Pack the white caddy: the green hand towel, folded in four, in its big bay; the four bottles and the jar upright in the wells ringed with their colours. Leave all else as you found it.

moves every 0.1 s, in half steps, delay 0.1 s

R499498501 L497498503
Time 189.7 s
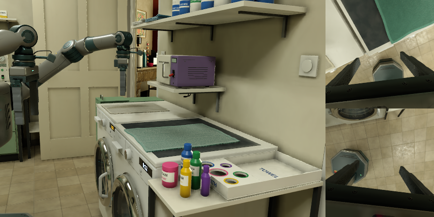C511 R390559486500600501509501400128e331523434 L453554614500600500509500400128e380503654

B501498500
B504494502
B507489504
R500500500 B511483505
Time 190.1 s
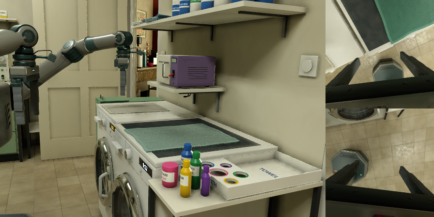C511 R391559485500600501509501400128e332523433 L454554614500600500509500400128e380503653

B515477507
B519471509
B522466510
B524462511
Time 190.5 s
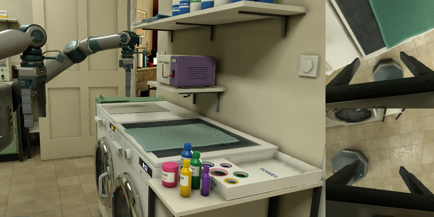C511 R404559476500600501512501401128e346523422 L463554606500600500512500401128e388503643

B527458513
B530454515
B533450516
B535447516
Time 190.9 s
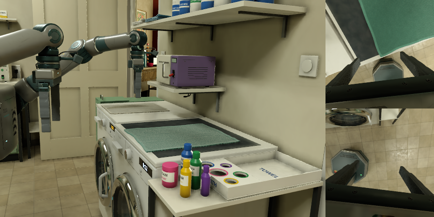C511 R420559465500600501515501401128e361523411 L474554597500600500515500401128e397503633

B537444517
B538442518
B539440519
B540439519
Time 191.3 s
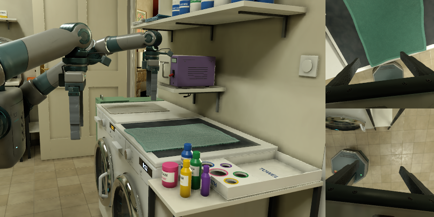C511 R444559450500600501520501402128e388523393 L492554584500600500520500402128e412503617

B540439519
B540439519
B540439519
B540440519
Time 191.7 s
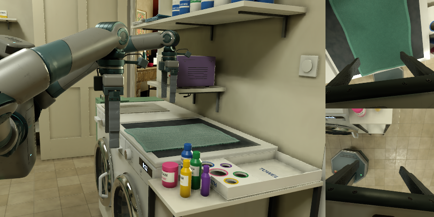C511 R472559435500600501526501403128e419523375 L511554572500600500526500403128e430503600

B538442518
B537444517
B535447516
B533450516
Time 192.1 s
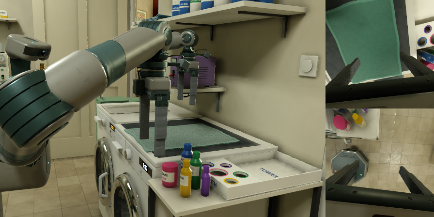C511 R498559422500600501531501405128e449523359 L531554561500600500531500405128e448503585

B530453515
B528457513
B525462512
B522467510
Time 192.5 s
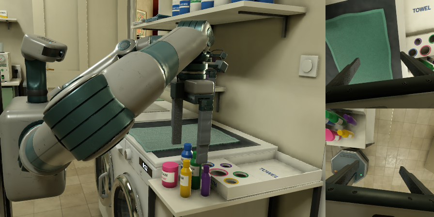C511 R522559412500600501536501407128e479523346 L548554553500600500536500407128e466503571

B519471509
B515476507
B511482506
B508488504
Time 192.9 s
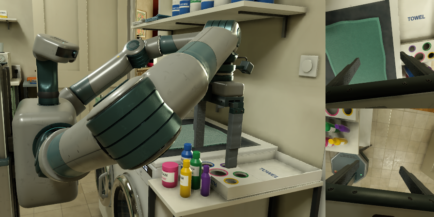C511 R533559408499600501538501407128e490523341 L556554549499600500538500407128e472503566

B504494502
hold
hold
hold
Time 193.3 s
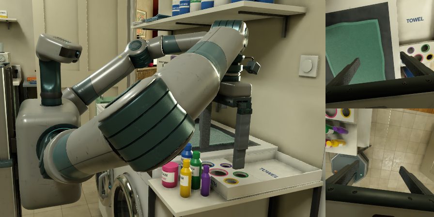C511 R535559407500600501538501408128e495523340 L557554549500600500538500408128e475503564

hold
hold
hold
hold
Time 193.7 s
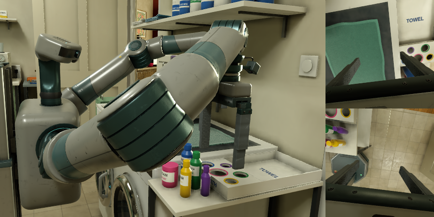C511 R535559407500600501538501407128e495523340 L557554548500600500538500408128e475503564

R479502551500500500490e527492524 L505520533502500493485
R461510603500500500480e546476548 L515544564505500488471
R447514642e552450569 L521562589507500483500
R443514649500500500490e543432583 L522564596507500483485e484526571
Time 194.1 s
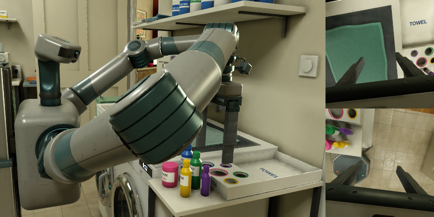C511 R532561418500600501538501407108e498521343 L559559555504600502538500408099e474504568

R442514647e535422592 L522562590507502481500e485528570
R442516644501500499489e533420602 L522560588507502481485e485532564
R443516646e531422615 L524560589507502481500e484528557
R443514646501500501490e529426625 L524560592508500482486e487534557
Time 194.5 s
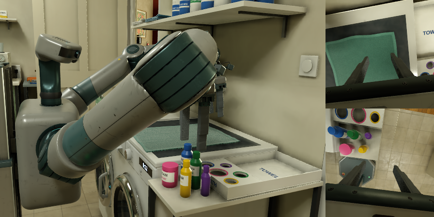C511 R522563444501600499538499407087e505508359 L564570571515599506537500407069e470508581

R443514646e526430633 L524562592508500482500e488548565
R443514646501500501490e521436640 L524562592508500482485
R443516649503500500500e517444644 L522562590507500481500
R443516649503500500490e511452649 L521556586507500483500
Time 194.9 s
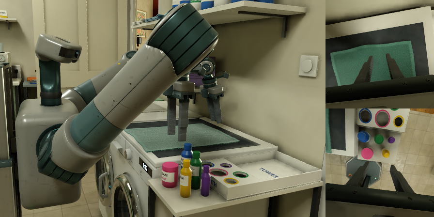C511 R513566470500600499538499407067e509494383 L569582588525596510537500407040e467515592

R443514646e506460653 L514538557505500488500
R443514646503502500491e499468654 L507516529
R445516644e495478656
R445520644503500500494e488488657
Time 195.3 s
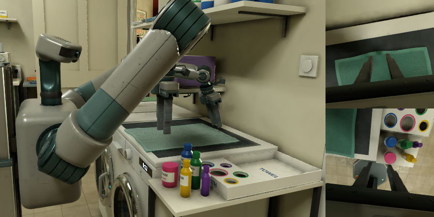C511 R503569496500600499537499407048e510486410 L571589597532594513537500407040e465519598

R445524644e484498655
R445530644e481508655
R447538642e478518652
R449544640e474526650
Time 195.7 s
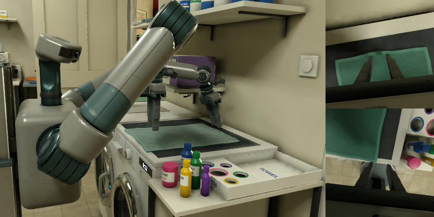C511 R493574522500600499538499407042e506484438 L571588597532594513537500407040e465519598

R449552638e470536646
R449554635501502499497e467544643
R449556635e463554638
R453554626e461556627
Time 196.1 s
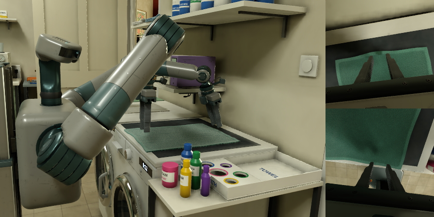C511 R484583546500600499537499407039e501489464 L571588597532594513537500407040e465519598

R467538589
hold
hold
hold
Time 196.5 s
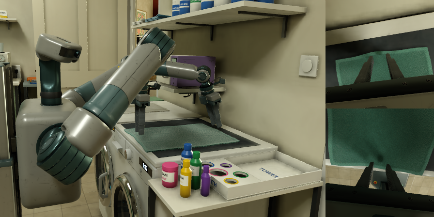C511 R479589561500600499537499407039e495497482 L571589598532594513537500407040e465519598

hold
hold
hold
L497496497
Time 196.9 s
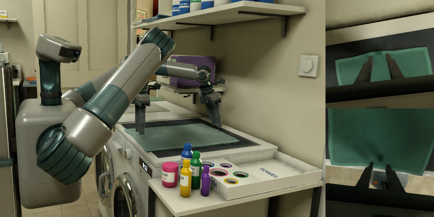C511 R479589561500600499537499407039e495497481 L571588597532594513537500407040e465519598

R497496497
hold
L497496497
hold
R500498497
hold
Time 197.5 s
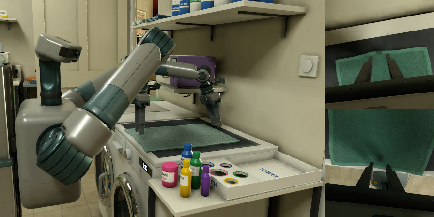C511 R479589561500600499537499407039e495497481 L571588597532594513537500407040e465519598

R500506497 L501506499
R500522500 L506522500500502500500
R501536501 L508538500
R503542503 L511544501
R503536500 L511536501
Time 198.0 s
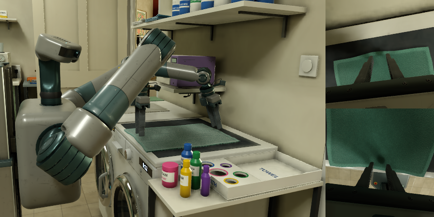C511 R479592561500600499537499407039e496498482 L572592598532594512536500407040e466521599

R501522499 L507522499
R500512497 L504510499
R500510497 L504510499
R500508497500502500500 L503508497
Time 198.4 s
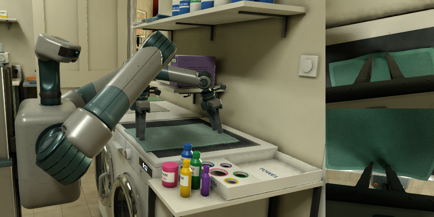C511 R479596561500600500537500407039e497500484 L573596598532594512536500407040e467524599

R499506499 L501506499
hold
hold
R500506497500498500490 L503506497500500500490
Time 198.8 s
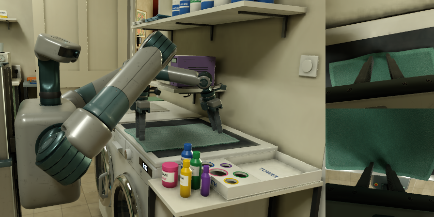C511 R479596561500600500536500407039e497500483 L573596598532594512536500407040e467524599

R500506497500498500490 L503506497500500500490
R500506497500500500490 L503506497500500500490
R499506496499502501490 L501506499500500500490
R499506496499502501490 L501506499500500500490
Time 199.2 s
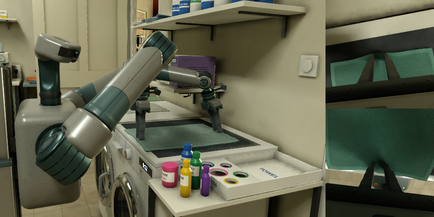C511 R479596561500600501537501407030e497500483 L573596598532594512536500407021e468524599

R499506496499502501490 L500506500500502500490
R499506496499502499490 L501506499501502499490
R500506497499502499492 L500506497501502499494
R500506497499502499494 L500506497501502499494
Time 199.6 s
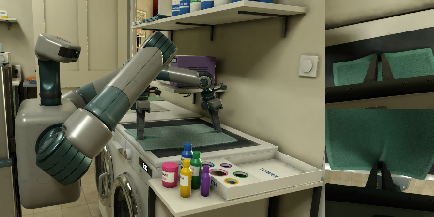C511 R479596561500600500536500407009e497500483 L573596598532594512536500407005e468524599

R500500497 L500502497
R502474496 L500474497
R500442494499498501500 L499442496499498501500
R496414493e491474478 L495410494500498500490
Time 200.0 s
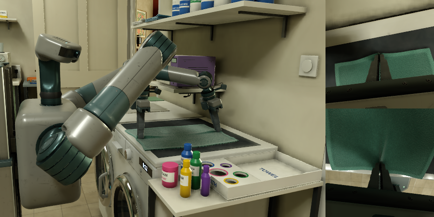C511 R480593561500600500535500406005e497499482 L574593598532594512535500406005e467523598

R488398489500498500490e484468477 L486396491500498500500
R481396485500498500500e479464476 L479392489e487456480
R475396485500496500500e479466476 L475394490500496500500e487454480
R475396482e477468478 L474394492e484456479
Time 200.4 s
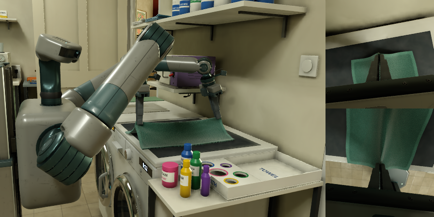C511 R478577560500600500536500407004e494494479 L571576597532594512536500407004e465517596

R473394482e476470479 L472394490e485460481
R471394480500498500500e473472482 L471394491500498500500e486462478
R473402482500496500500e474474486 L471400491500496500500e488464478
R479432486 L481432493
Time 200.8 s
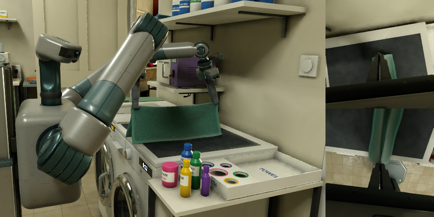C511 R473558557500600500538500407004e489487474 L567558596532594512538499407004e461509593

R490466492 L490466495
R497492497499500501500
L501498499
hold
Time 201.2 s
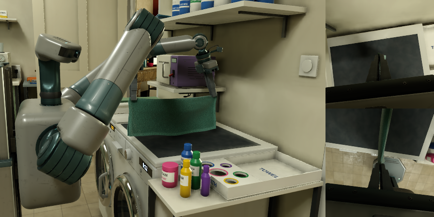C511 R472552556500600500539500408004e486485472 L565552595532594513539500408004e460505591

hold
hold
R497498494 L499496496
R497498494 L499498496
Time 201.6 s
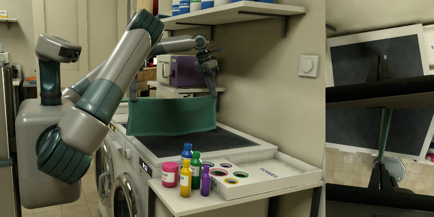C511 R471552556500600500539500408004e486485473 L565551595532594513539500408004e460505591

hold
L497496494
L499496496
hold
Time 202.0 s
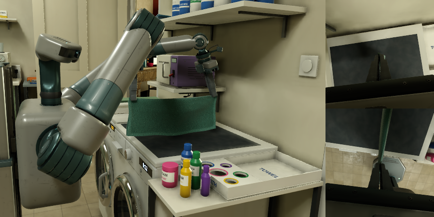C511 R471552556500600500539500408004e486485472 L565551595532594513539500408004e460505591

hold
R508518474 L508518474
R518538449 L518538451
R526556431e548496443 L528558432
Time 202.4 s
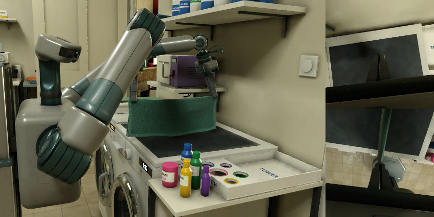C511 R472554554500600500539499408004e487484472 L565553593532594513539499408004e460505591

R529562425e548500443 L531564427
R528568426e545504446 L529570428
R526572428e546508450 L525572429
R526574428e545510451 L528574429
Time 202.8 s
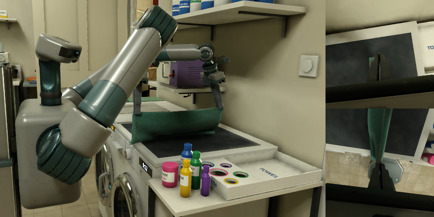C511 R478566541500600500539500408004e495484461 L571565580532594513539500408004e465508588

R528576426e546512453 L528574426
R528576426e545514454 L528574426
R526574428e542516457 L526574428
R526570431e539516459 L528570432
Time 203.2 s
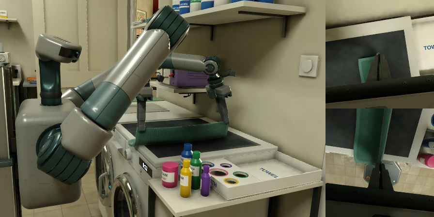C511 R483580529500600500539500408004e503485452 L576579568531594513539500408004e472512583

R525564435e536516462 L525566435
R523556439e533516465 L523556439
R520546447e527514467 L520546447
R513528464 L513528464
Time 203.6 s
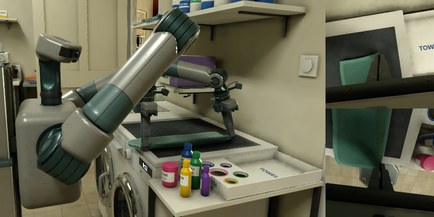C511 R487591517500600500539500408004e508487445 L581591556531594513539500408004e479517577

R505512482500500500521 L507510483501500499521
hold
R497498500
L497498500
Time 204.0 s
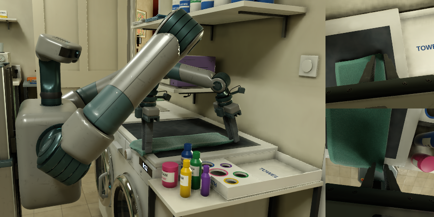C511 R489594514500600500539500408025e510488442 L582593553532594514539500408025e481519573

hold
hold
hold
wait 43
R499492499500500500518 L499492499500500500518
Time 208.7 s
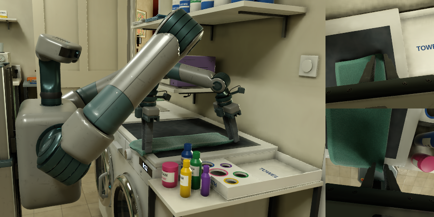C511 R489594514500600500539500408025e510488442 L582593553532594514539500408025e481519574

R499464499 L497464500e499490490
R497432500501502499528 L493430501500502500514e491476490
R494418505506514497500 L475414511503516500500e473464511
R488428511512530495505 L451420523504530502503
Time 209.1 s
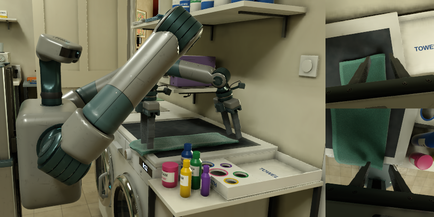C511 R489585514500600501536501407058e508485438 L581584554532594513536501407057e479514573

R485456519517546492500 L427448542507546502500
R483484523522556488504e431450489 L411472551510556502503
R483500523525562489500e415446499 L404486555511564503500
R482502522526562490505e418452504 L402492553511564503503
